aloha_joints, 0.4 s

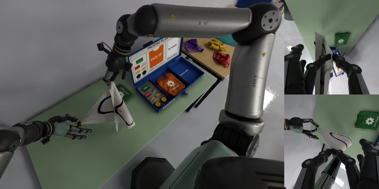R joints 146 28 -125 97 -44 49 -115, 549 -55 612, 10 42 -90, 37 -86 -36, 0, tips 0 -9 145, 23 78 145, 0 3 148, -23 77 145. L joints 110 53 -104 103 -57 22 -31, 581 160 426, 16 -51 -84, 99 5 17, 0, tips 0 10 146, 23 -78 145, 0 -7 148, -23 -77 145. Torso joints 899. Base. Camera 216 70 1053, 38 -36 -85, -66 -75 3
[1.915, 0.920, -1.812, 1.803, -0.993, 0.386, -0.542, 0.00, 0.000, 0.010, 0.146, 0.023, -0.078, 0.145, 0.000, -0.007, 0.148, -0.023, -0.077, 0.145, 2.548, 0.492, -2.177, 1.697, -0.770, 0.848, -2.001, 0.00, 0.000, -0.009, 0.145, 0.023, 0.078, 0.145, 0.000, 0.003, 0.148, -0.023, 0.077, 0.145, 0.899, 0.000, 0.000, 0.000]

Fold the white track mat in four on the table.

[2.013, 0.913, -1.826, 1.821, -1.137, 0.358, -0.555, 0.00, 0.000, -0.009, 0.136, 0.023, -0.078, 0.145, 0.000, 0.022, 0.131, -0.023, -0.078, 0.145, 2.537, 0.488, -2.176, 1.732, -0.756, 0.794, -2.012, 0.00, 0.000, 0.007, 0.137, 0.023, 0.078, 0.145, 0.000, -0.023, 0.132, -0.023, 0.077, 0.145, 0.899, 0.000, 0.000, 0.000]
